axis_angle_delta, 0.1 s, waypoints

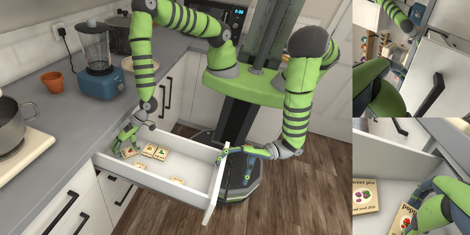R 589 -459 17, 0 0 -100, 79 -62 0, 73, tips 16 -4 144, 23 85 144, 6 85 144. L 573 0 101, 64 -37 -68, 2 89 -46, 118, tips 15 28 141, 23 -110 144, 6 -111 144. Camera 1079 -101 747, -72 -22 -65, -36 93 8

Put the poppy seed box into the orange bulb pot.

right position: -0.8 0.6 0.0; rotation: 0.00 0.01 1.00 17.6; gripper: 5.8; thumb: 0.0 0.5 0.1; index: 0.0 -0.5 -0.1; middle: 0.0 -0.2 0.0
left position: 0.0 0.0 0.0; rotation: 0.92 -0.32 0.23 0.3; thumb: 0.0 0.0 0.0; index: 0.0 0.2 0.1; middle: 0.0 0.1 0.0
